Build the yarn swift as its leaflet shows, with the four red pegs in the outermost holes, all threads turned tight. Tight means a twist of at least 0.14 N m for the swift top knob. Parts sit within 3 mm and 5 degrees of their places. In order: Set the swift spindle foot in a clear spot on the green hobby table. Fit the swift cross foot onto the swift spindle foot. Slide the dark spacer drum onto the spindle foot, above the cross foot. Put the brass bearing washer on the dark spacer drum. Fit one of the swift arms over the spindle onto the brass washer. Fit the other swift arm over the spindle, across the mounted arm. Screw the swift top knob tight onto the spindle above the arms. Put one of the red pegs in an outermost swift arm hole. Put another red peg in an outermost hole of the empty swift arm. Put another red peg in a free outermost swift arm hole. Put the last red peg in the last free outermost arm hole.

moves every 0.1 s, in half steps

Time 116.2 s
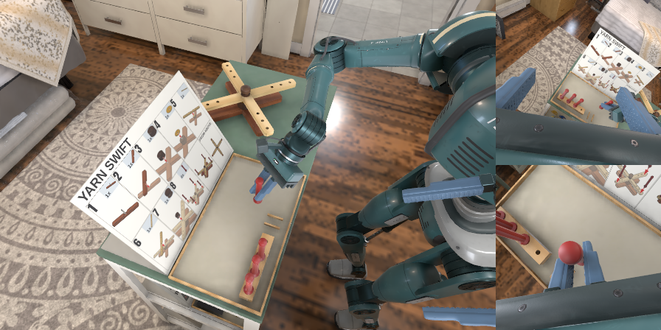C553 R508667357447579469450500586014e562626442 L546579283415550514504480598110e614596219

R472482626500524500500
R472484626500524500500
R473486624501524498500
R474488625501526498500
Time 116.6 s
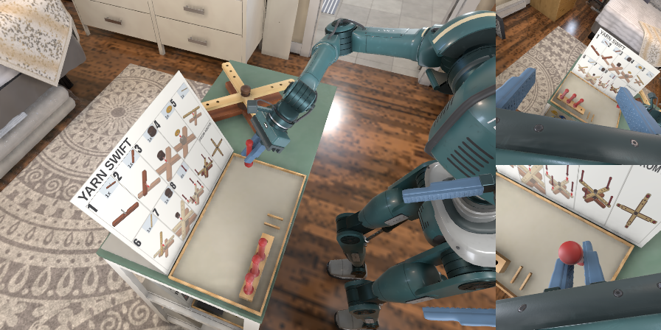C553 R502664384443580479466500594014e571623459 L546579283415550514504480598110e614596219

R474488625502526501500e543476555
R475490623502524501500e543474550
R473490624500524500500
R474492626500524500500
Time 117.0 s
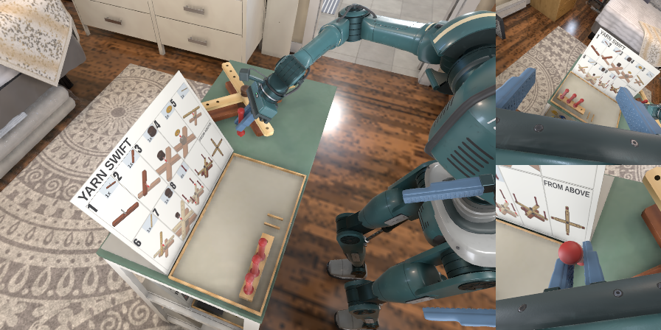C553 R497661411440580490484500599014e581618470 L546579283415550514504480598110e614596219

R474494625502524501500
R474494626502526501500
R474496625500526500500
R475498627500526500500
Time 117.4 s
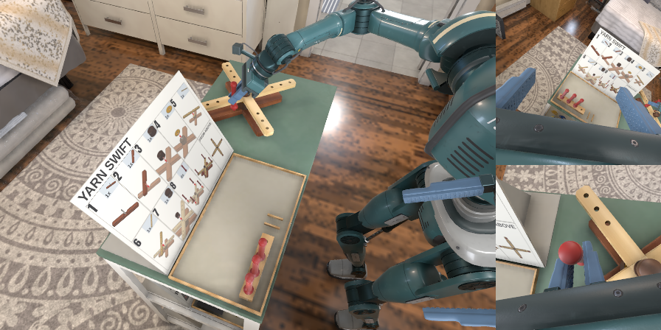C553 R491660438439580502503500600014e588616475 L546579283415550514504480598110e614596219

R475500627500524500500e518482515
R474500625502524501500e511484509
R476500625502526501500
R477502624500526500500
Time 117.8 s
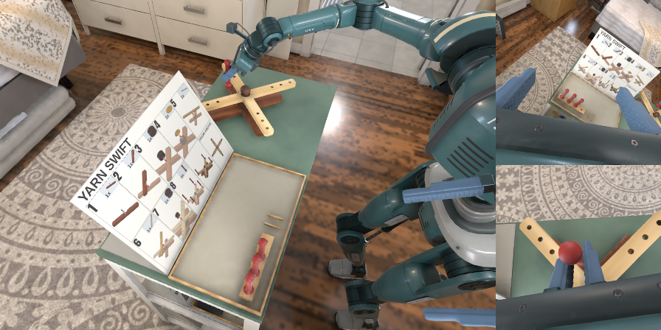C553 R486660465441580513521500598014e591613477 L546579283415550514504480598110e614596219

R477502624500524500500
R480502607502520501500
R483502587502518501500
R487502558502512501500
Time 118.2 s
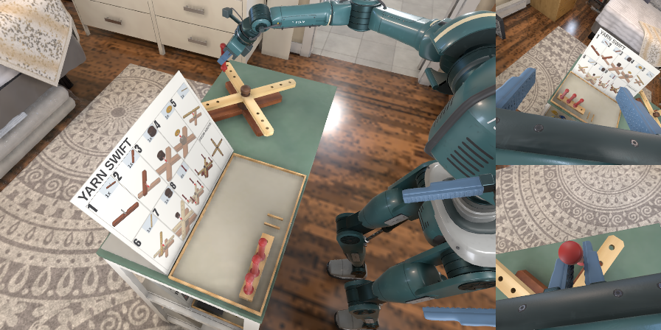C553 R481661487443580521535500594014e588613476 L546579283415550514504480598110e614596219

R492500536502508501500
R496500518
hold
hold
hold
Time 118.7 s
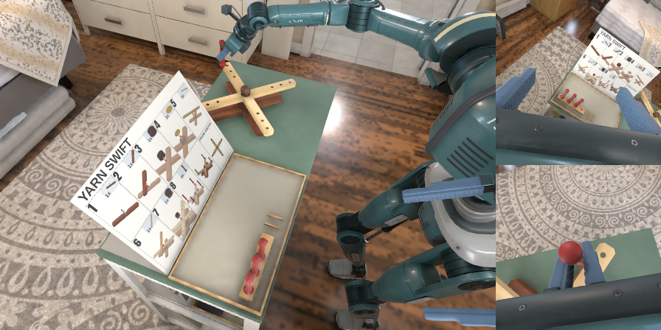C553 R481661490443579523537500593014e587614475 L546579283415550514504480598110e614596219

hold
R504500511
R510502522
R513504530
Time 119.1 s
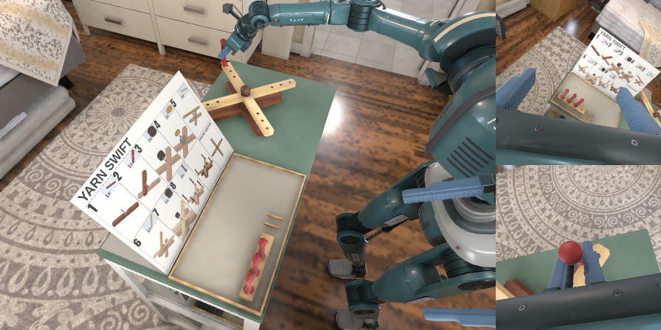C553 R482661493444579523537499593014e588614476 L546579283415550514504480598110e614596219

R514506533
R510510526
R507514519
R503518508
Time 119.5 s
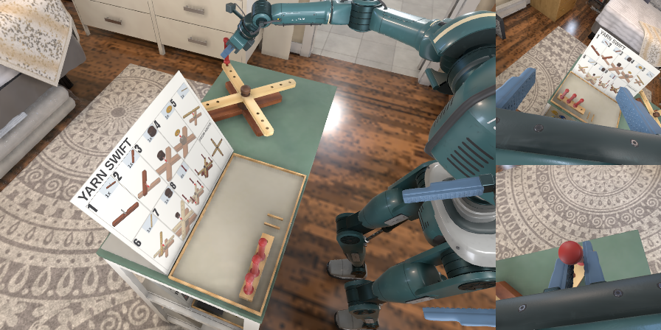C553 R484664498444579523537500593014e589614476 L546579283415550514504480598110e614596219

R501520503
R499520497
R500518500
hold
